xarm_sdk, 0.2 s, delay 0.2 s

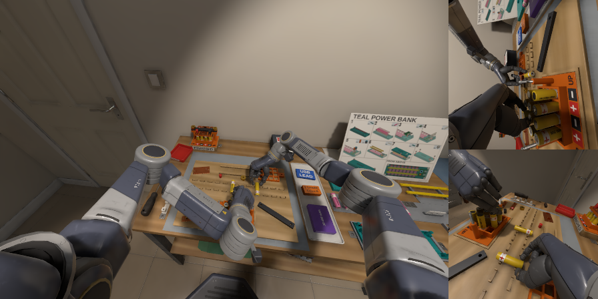R 523 -90 870, -42 0 -91, 0 100 0, 9, tips 15 30 124, 15 64 125, 6 43 74, -10 41 66, -21 39 59. L 398 10 922, 46 49 -74, -74 67 -1, 5, tips 14 -34 124, 16 -61 126, 7 -45 63, -11 -43 56, -22 -42 51. Base. Camera 116 11 1459, 71 9 -69, 13 -99 0
right.set_servo_cartesian([522.8, -90.2, 870.2, -179.8, -24.6, 180.0])
right.set_gripper_position(80)
right.move_thumb(15.0, 29.8, 124.0)
right.move_index(15.4, 64.2, 125.3)
right.move_middle(6.3, 43.4, 74.3)
right.move_ring(-9.9, 40.8, 65.6)
right.move_little(-21.1, 39.0, 59.4)
left.set_servo_cartesian([398.1, 10.3, 921.6, -178.9, 42.4, -131.5])
left.set_gripper_position(41)
left.move_thumb(14.2, -33.6, 124.4)
left.move_index(15.5, -61.2, 125.8)
left.move_middle(6.8, -45.3, 63.1)
left.move_ring(-10.5, -43.3, 55.7)
left.move_little(-22.0, -41.8, 51.0)
base.move(0.0, 0.0, 0.0)

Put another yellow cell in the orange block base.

right.set_servo_cartesian([522.7, -90.4, 870.0, -179.8, -24.7, 180.0])
right.set_gripper_position(27)
right.move_thumb(15.1, 34.4, 123.2)
right.move_index(15.4, 57.6, 125.4)
right.move_middle(6.2, 43.6, 74.2)
right.move_ring(-9.9, 40.8, 65.4)
right.move_little(-21.5, 39.0, 58.8)
left.set_servo_cartesian([397.9, 10.3, 923.7, -179.0, 42.5, -131.5])
left.set_gripper_position(100)
left.move_thumb(14.0, -28.4, 124.4)
left.move_index(15.3, -65.9, 124.9)
left.move_middle(6.7, -45.0, 63.2)
left.move_ring(-10.3, -42.7, 55.9)
left.move_little(-21.4, -41.3, 51.4)
base.move(-0.2, 0.0, 0.0)
